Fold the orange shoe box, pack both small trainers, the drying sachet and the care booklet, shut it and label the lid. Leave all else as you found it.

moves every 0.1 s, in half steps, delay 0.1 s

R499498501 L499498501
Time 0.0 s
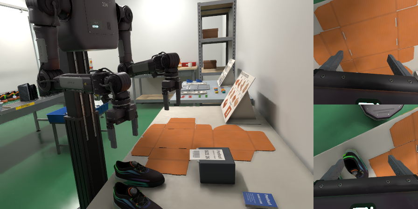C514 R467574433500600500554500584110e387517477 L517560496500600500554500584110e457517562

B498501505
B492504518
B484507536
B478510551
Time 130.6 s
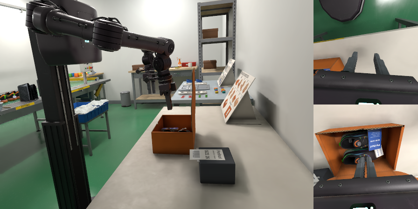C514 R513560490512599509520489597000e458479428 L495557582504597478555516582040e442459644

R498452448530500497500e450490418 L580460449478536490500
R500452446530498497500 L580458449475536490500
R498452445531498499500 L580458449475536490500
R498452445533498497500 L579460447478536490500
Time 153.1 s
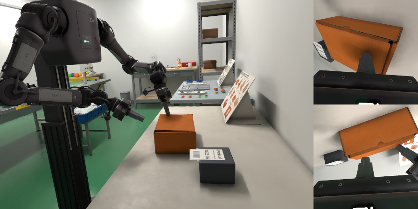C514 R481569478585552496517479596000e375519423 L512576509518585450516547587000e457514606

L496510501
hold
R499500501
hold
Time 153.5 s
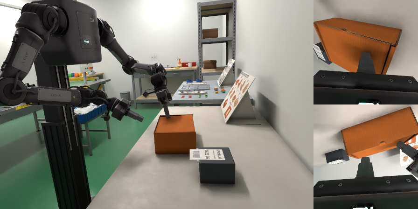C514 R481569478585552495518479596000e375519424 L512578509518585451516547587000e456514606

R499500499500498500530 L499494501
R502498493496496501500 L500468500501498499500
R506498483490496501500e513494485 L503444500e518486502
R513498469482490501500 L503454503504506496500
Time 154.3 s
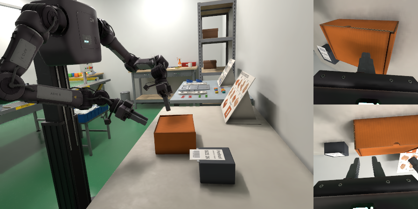C514 R487569466584553493504505600030e380514415 L513568510516587453531541586000e462510606

R522498453470482503500 L501488510508524490500
R522500453470484503500 L501490510508522490500
R521498451469484504500 L501490507506522492500
R522498453469482504500 L502490509507524493500
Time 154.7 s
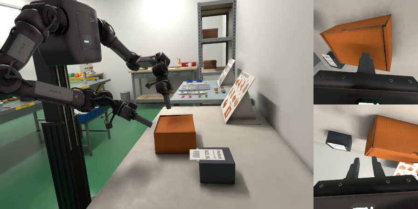C514 R493569456584554492491529595030e383509408 L513566512514588455548533581000e464508607

R522498453469482504500 L504490510507524493500
R524498452469484504500 L502490509506522492500
R522498453470484503500 L502490509508522490500
R521498454471484504500 L500490508508522490500
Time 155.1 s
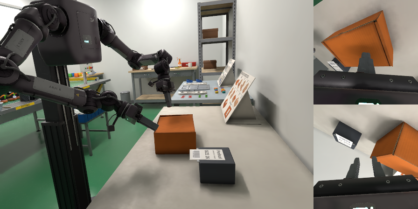C514 R498569445584554490478550584030e386504403 L514564514512590458564526573000e467505606

R521498451469484504500 L501490507506522492500
R522498453469482504500 L501490510507522493500
R522498453469482504500 L504490510507522493500
R522496453470484503500 L502490509506524492500
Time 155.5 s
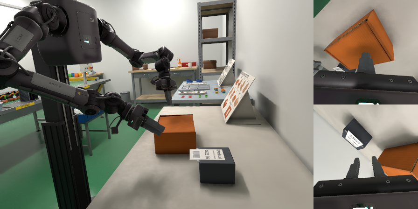C514 R504568434583554488466567566030e389499400 L515562515510592461576518562000e470503606

R522498453470484503500 L502490509506524492500
R522498453469482504500 L501490510509522492500e520478498
R519496456471484504500 L502490509507520493500e524470503
R511498474483490502500 L501494507503512494500e515480502
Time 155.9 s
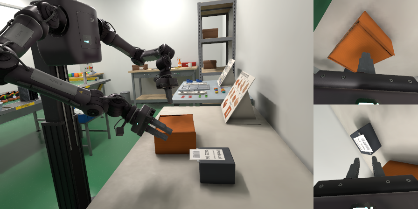C514 R509568423584553487457579544030e391496397 L516560517509593464587510548000e474499606

L498498504501504499500
hold
R497496503
hold
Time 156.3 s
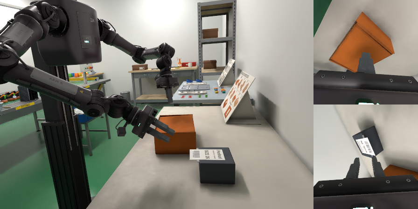C514 R509568422584553487456580542030e391496397 L516560517509593465588509547000e474498606

hold
R500498503
R498498504 L501500501
hold
L499498501
hold
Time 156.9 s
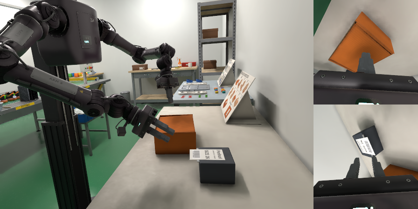C514 R509568423584553487456580542030e391496397 L516560517509593465588509547000e474498606

hold
R507512499489498491500
R514524498478494482500e520536522
R514530498476492479500
R516528496477492478500
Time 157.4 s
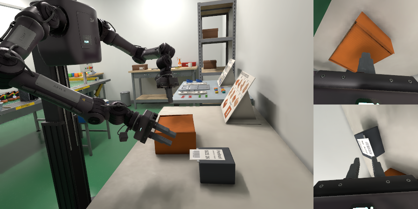C514 R512572422588544484462587532030e393500400 L516560517509593465588509547000e474498606

R513530499477492478500
R513528499476492479500
R513528496476494479500
R517526498477494478500
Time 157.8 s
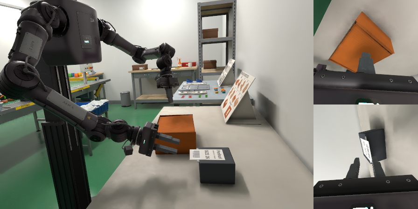C514 R516580421596524484478597511030e399512410 L516560517509593465588509547000e474498606

R533524497482494484500
R547522495489496491500
R543514494
R533506494
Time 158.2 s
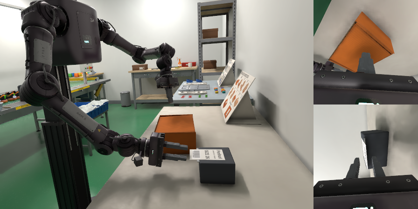C514 R524584420598514485486599502030e408519420 L517560517509593465588509547000e474498606

R524500494
R521498497
hold
R503498500
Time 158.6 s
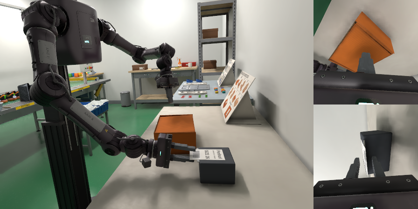C514 R529585419598514485486599502030e411519422 L516560517509593465588509547000e474498606

hold
R499498501500500500470
hold
R497498500
hold
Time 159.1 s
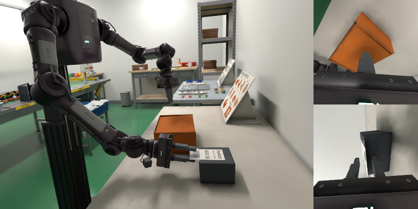C514 R529585419598514485486599502019e411519422 L516560517509593465588509547000e474498606

hold
hold
hold
R494498503
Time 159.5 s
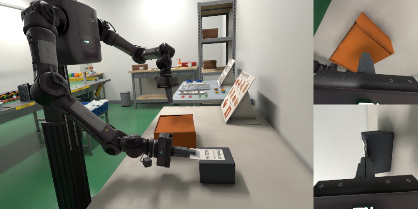C514 R529584419598513485487599502000e411519422 L516560517509593465588509547000e474498606

R491492502
R484480504
R477472505
R474462504
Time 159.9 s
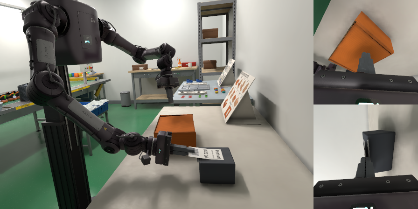C514 R527581420598514485486599502000e408517417 L517560517509593465588509547000e474498606

R473456506
R471448504
R467438506
R463422507e468452453
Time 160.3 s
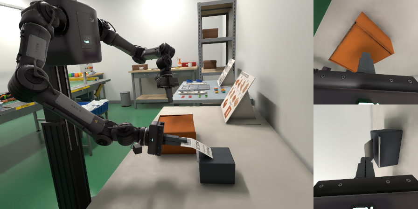C514 R520570421598515485485599502000e400510409 L517560517509593465588509547000e474498606

R463416507e471448453
R474444504
hold
hold
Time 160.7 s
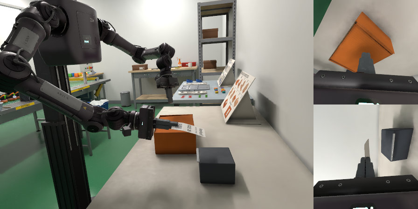C514 R515558421598515485486599502000e395503402 L516560517509593465588509547000e474498606

hold
hold
hold
hold
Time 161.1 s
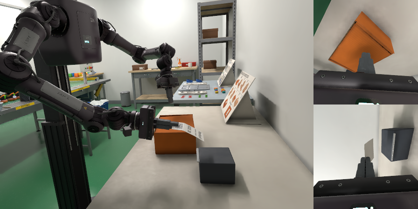C514 R516558421598514485486599502000e396503402 L516560517509593465588509547000e474498606

L497498503
L497498503
hold
hold
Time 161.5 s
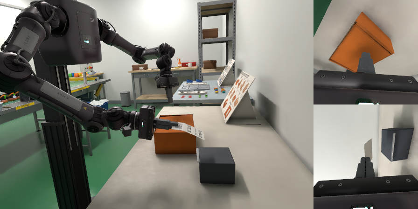C514 R515558421598514485486599502000e396503402 L516560517509593465588509547000e474498606

R495502545 L505498479503510497500
R493506587 L512500454504520496500e536490448
R492508604500498500500 L515500446506524497500e544480438
R494506603 L518500448507524496500e537484437
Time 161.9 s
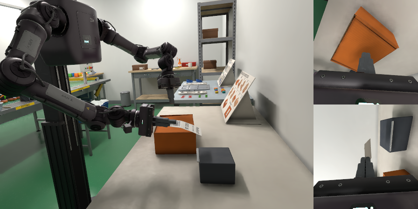C514 R514559436598514486486599502000e397509407 L519560509507594467593506536000e480496598

R491508603500498500500 L515498448506524495500e534482436
R489508604 L512498448506524495500e536472435
R489508604499498499500 L515498448507524496500e532470431
R491508603499496499500 L517498450506524497500
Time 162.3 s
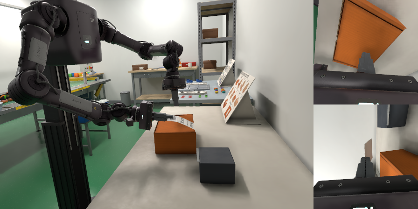C514 R513562459598514487486599501000e400518418 L523561497504596471598502518000e488491584

R492508602 L517498450504524496500
R493510599 L515502448506522495500
R493518590500498500500 L513512455506520495500
R495528575e518522559 L510522464504516496500
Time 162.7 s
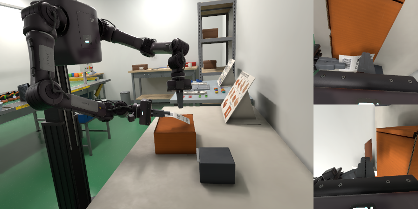C514 R511564478598514488486599501000e402525429 L526561487502597474600499503000e490488572

R495534542e515514540 L504534480501508499500
R494534514 L500538494
R493528501 L499536501500500500500
R493518501 L497526503
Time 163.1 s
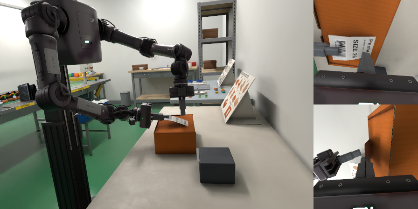C514 R511572486598514489486599501000e404529439 L528570484501597475600499497000e489489563

R493514501 L496520501
R493514501 L497520500
R494512500 L497518500
R497508500 L497518503
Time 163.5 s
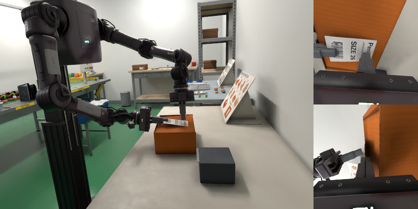C514 R509575486598514489486599501000e404529441 L528574483501597475600498497000e488490562

R499504501 L497516503
R499502501 L499514501
L499512501
L497512500
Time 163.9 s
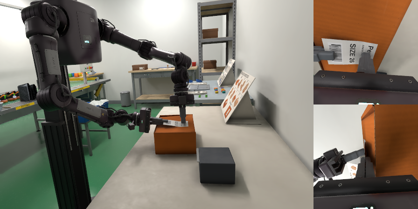C514 R509576486598514489486599501000e404529441 L528578484501597475600498497000e488491561

hold
hold
R499498501500500500512
hold
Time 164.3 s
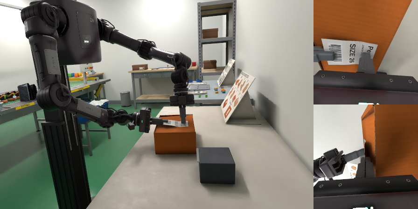C514 R509576486598514489486599501000e404529441 L528578484501597475600498497000e487491560

R497496500
hold
R493498501
R486498502
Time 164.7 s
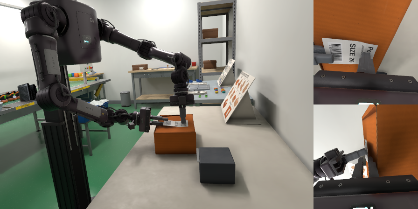C514 R509575486598514489486599501012e404529441 L528578484501597475600498497000e487491560

R467498503
R446498506
R435500505501500501500
R435500503504500502500 L496508501500500500530
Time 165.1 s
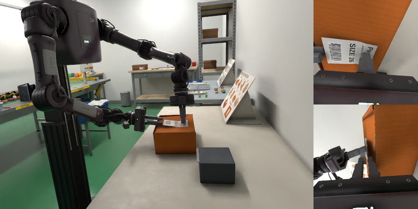C514 R500575487598515489486599501012e399529439 L528578484501597475600498497000e487491560

R441494500510502505500 L496502501
R445492496518504511500e470490473 L493492501
R450486486526506514500e473482462 L486486502
R456482472529508517500 L479480503
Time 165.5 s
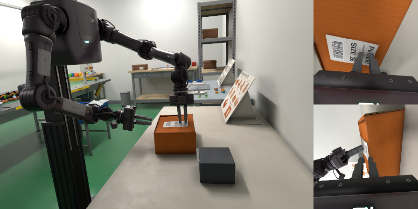C514 R488573485597523489478596515012e391527433 L527577483501597475600499497029e488491562

R462482456530508518500 L466486507
R467486440529510520500 L454496506
R473486435526510520500 L452504506
R475486439525508518500 L454506506
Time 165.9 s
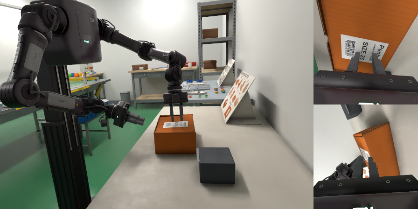C514 R481570473591540489466587537012e385518419 L518575485501597475600498497030e487494568

R482488457519506512500 L467508506
R488494475511504506500 L479512503
R495498491503502503500 L490514504
L496514504
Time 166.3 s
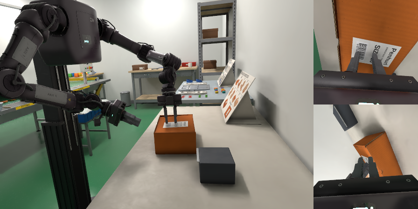C514 R478569466588547491462580546012e382512412 L513578485501597475600498497030e486496570

R499498501500500500500 L497510503
L497512503
hold
hold
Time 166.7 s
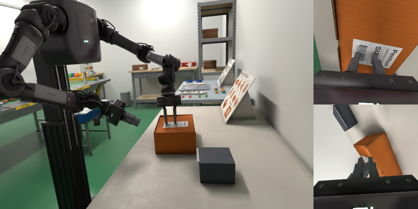C514 R478568466588547491462580546012e382512411 L513578485502597475600497497030e485496570

R501500501
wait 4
R500500500
hold
hold
hold
R499498496501502501540 L495478515501496501540
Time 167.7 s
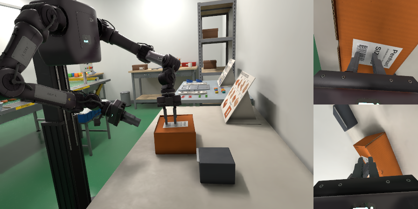C514 R478569466588547491462580546012e382512411 L513578485502597475600497497030e485496570

R496496487504504504540 L489450532499490501540
R491492476508506506540 L480444559497480500540
R485488468511506509540 L470460586497470500540
R483488464512508510540 L467468595497466500540
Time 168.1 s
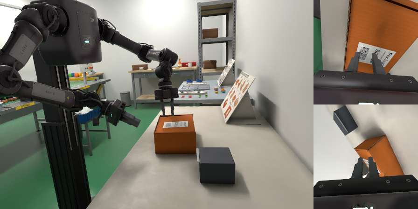C514 R477567460585552490460575552028e381507407 L509569497506597475599497512038e484496585

R486488461512510510540 L469472596499466499540
R488488460512508510538 L470474595499466499527
R489488458512508510500 L472474594497466500500
R488490457512508510500 L472472594497466500500
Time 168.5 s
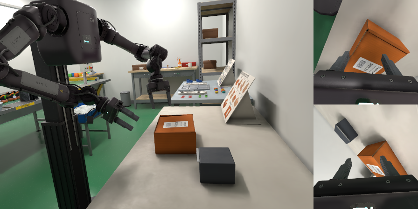C514 R475565453580559490458568561078e380499401 L504564515512596475594497534080e479495601

R486488458512508510500 L470474595499468499500
R486488461512508510500 L467474595499468499500
R486488461514508509500 L469472593499466499500
R486488461515508511500 L470472595497466500500
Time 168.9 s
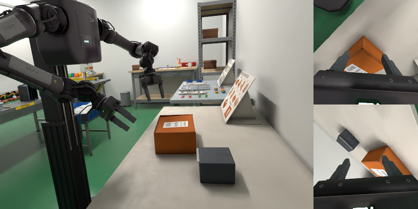C514 R472563443575566491457558570080e380485394 L497558536520596478582496557080e468489621

R486490464512508510500 L472476588497470500500
R493494477507506507500 L482486554499482499500
R497498494 L494496517
R499500499
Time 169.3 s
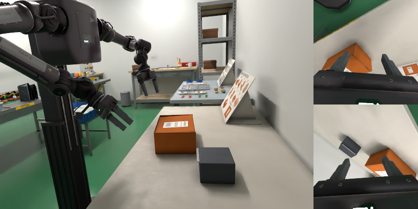C514 R470561437570571492458550576080e380471390 L492553551524595480570497571080e456477635

hold
hold
hold
R494498503
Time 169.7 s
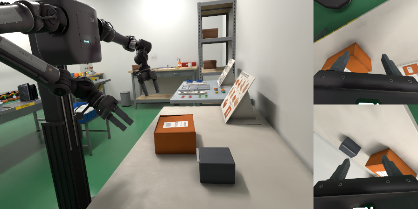C514 R471561437570571492458550576080e380471390 L493554550524595480570497571080e456477635

R494498503
hold
hold
R499500501
hold
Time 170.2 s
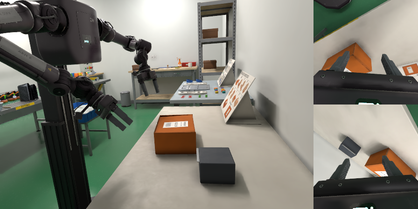C514 R470561437570571492458550576080e380471390 L493554550524595480570497571080e456477635

hold
hold
hold
hold
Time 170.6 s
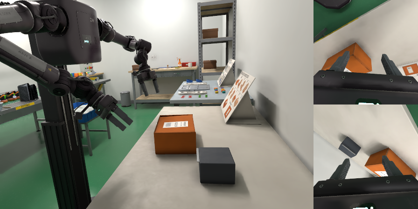C514 R470561437570571492458550576080e380471390 L493554550524595480570497571080e456477635

hold
hold
hold
hold
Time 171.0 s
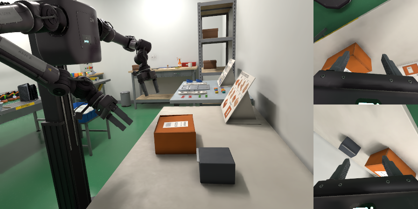C514 R470561437570571492458550576080e380471390 L493554550524595480570497571080e456477635

done
